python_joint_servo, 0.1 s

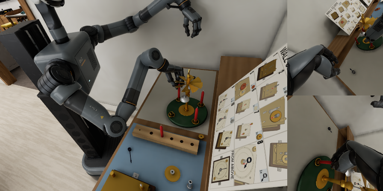R joints 34 21 -38 115 10 -94 2, 575 -60 118, 27 -39 -88, 76 65 -5, 2, tips 17 36 123, 24 52 124, 6 57 124, -14 43 57. L joints 70 52 -33 81 86 -82 -11, 682 181 284, 0 -1 -100, -65 76 -1, 15, tips 17 -31 123, 25 -63 124, 6 -63 124, -13 -41 67. Torso joints 562. Base. Camera 475 -691 629, -11 74 -66, 99 2 -14
right.servo_j([0.600, 0.359, -0.656, 2.005, 0.176, -1.643, 0.040])
right.gripper.move(0.002)
right.move_thumb(0.017, 0.036, 0.123)
right.move_index(0.024, 0.052, 0.124)
right.move_middle(0.006, 0.057, 0.124)
right.move_ring(-0.014, 0.043, 0.057)
left.servo_j([1.214, 0.914, -0.582, 1.417, 1.506, -1.438, -0.197])
left.gripper.move(0.015)
left.move_thumb(0.017, -0.031, 0.123)
left.move_index(0.025, -0.063, 0.124)
left.move_middle(0.006, -0.063, 0.124)
left.move_ring(-0.013, -0.041, 0.067)
torso.move(0.562)
base.move(0.000, 0.000, 0.000)

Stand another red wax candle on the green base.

right.servo_j([0.592, 0.361, -0.663, 1.999, 0.168, -1.628, 0.042])
right.gripper.move(0.000)
right.move_thumb(0.017, 0.043, 0.121)
right.move_index(0.024, 0.051, 0.124)
right.move_middle(0.006, 0.051, 0.122)
left.servo_j([1.215, 0.914, -0.582, 1.416, 1.506, -1.438, -0.197])
left.move_index(0.024, -0.062, 0.124)
left.move_middle(0.006, -0.062, 0.124)
